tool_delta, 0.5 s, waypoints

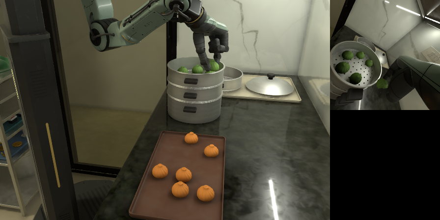R 150 291 940, 21 98 -2, 66 -13 74, 16, tips 20 31 148, 20 81 150, 8 53 78, -13 50 69. Base. Camera 1336, 0 44 90, 100 0 0

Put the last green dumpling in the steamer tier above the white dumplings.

R545551508498503490485t501505499i501494499m500500500r500500500 B500500500
